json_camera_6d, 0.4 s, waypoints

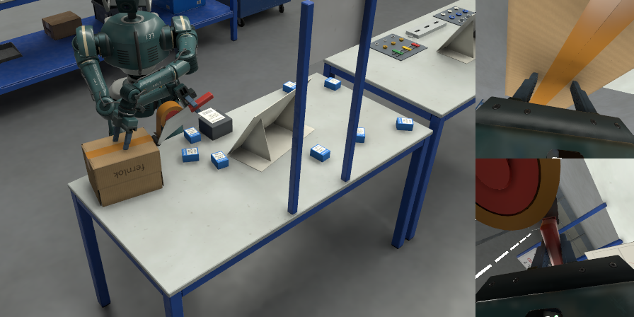R -170 -207 2230, 51 50 -70, 32 64 69, 22. L -463 -62 2173, -25 89 38, 66 44 -60, 65. Base. Camera 1468, -1 -80 -60
{"right": {"position": [-0.170, -0.207, 2.230], "rotation": [-0.798, 0.579, -0.166, 0.323, 0.645, 0.693], "gripper": 0.022}, "left": {"position": [-0.463, -0.062, 2.173], "rotation": [0.704, -0.099, 0.704, 0.664, 0.443, -0.602], "gripper": 0.065}, "base": [0.000, 0.000, 0.000]}

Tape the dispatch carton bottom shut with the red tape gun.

{"right": {"position": [-0.173, -0.196, 2.233], "rotation": [-0.811, 0.555, -0.184, 0.298, 0.663, 0.687], "gripper": 0.000}, "left": {"position": [-0.463, -0.057, 2.177], "rotation": [0.704, -0.109, 0.702, 0.664, 0.451, -0.596], "gripper": 0.065}, "base": [0.000, 0.000, 0.000]}
